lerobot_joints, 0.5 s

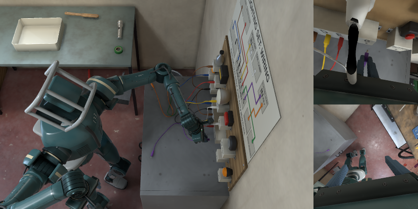R joints 160 49 -118 101 -42 110 -131, 323 -252 1339, 0 0 -100, 0 -100 0, 110. L joints 82 55 -85 98 58 -79 72, 569 326 1016, 44 20 -87, 44 -90 1, 10. Torso joints 454. Base. Camera 671 -365 2421, -26 46 -85, 88 47 -1
{"right_j1.pos": 160.1, "right_j2.pos": 49.2, "right_j3.pos": -117.7, "right_j4.pos": 100.8, "right_j5.pos": -42.4, "right_j6.pos": 110.4, "right_j7.pos": -130.7, "right_grip.pos": 100, "left_j1.pos": 82.2, "left_j2.pos": 54.9, "left_j3.pos": -85.1, "left_j4.pos": 97.6, "left_j5.pos": 58.2, "left_j6.pos": -78.5, "left_j7.pos": 71.9, "left_grip.pos": 9, "t1.pos": 454.2, "forward.pos": 0.0, "left.pos": 0.0, "turn_left.pos": 0.0}

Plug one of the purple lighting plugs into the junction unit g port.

{"right_j1.pos": 160.1, "right_j2.pos": 49.2, "right_j3.pos": -117.7, "right_j4.pos": 100.8, "right_j5.pos": -42.4, "right_j6.pos": 110.4, "right_j7.pos": -130.7, "right_grip.pos": 100, "left_j1.pos": 81.9, "left_j2.pos": 54.2, "left_j3.pos": -84.6, "left_j4.pos": 92.6, "left_j5.pos": 58.8, "left_j6.pos": -76.4, "left_j7.pos": 68.0, "left_grip.pos": 0, "t1.pos": 454.2, "forward.pos": 0.1, "left.pos": 0.0, "turn_left.pos": 0.0}
